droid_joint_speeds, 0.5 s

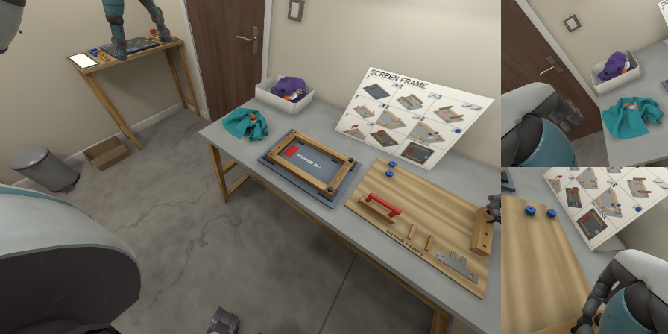R joints 79 72 -61 81 97 -47 -29, 750 -563 62, 0 0 -100, 88 47 0, 3, tips 24 40 133, 27 73 135, 9 54 83. L joints 36 79 28 119 82 -95 24, 541 517 446, 0 0 -100, -100 0 0, 119, tips 21 13 152, 30 -130 154, 6 -130 154. Torso joints 452. Base. Camera 197 35 602, 55 29 -78, 46 -89 0

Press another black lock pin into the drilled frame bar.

[0.01, 0.00, 0.00, 0.02, -0.01, -0.01, 0.02, 1.00, 0.000, 0.000, 0.000, 0.000, 0.000, 0.000, 0.000, 0.004, -0.007, 0.00, 0.00, 0.00, 0.00, 0.00, 0.00, 0.00, 0.00, 0.000, 0.000, 0.000, 0.000, 0.000, 0.000, 0.000, 0.000, 0.000, 0.000, 0.000, 0.000, 0.000]
